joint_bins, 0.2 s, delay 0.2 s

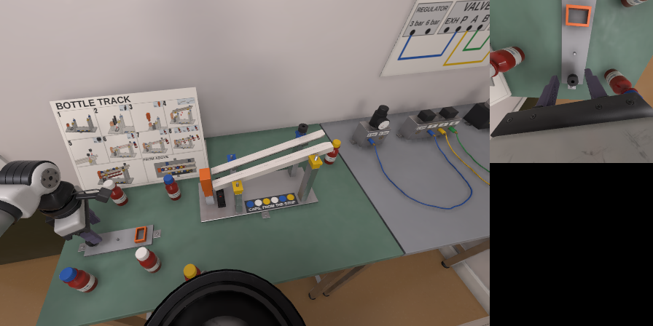R joints -100 93 94 113 89 85 62, 572 315 79, 0 -1 -100, -96 -27 0, 50. Torso joints 687. Base. Camera 246 -16 626, 64 -14 -75, -21 -98 0

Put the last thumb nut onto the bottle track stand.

128 128 128 127 128 128 128 115 128 128 128 128
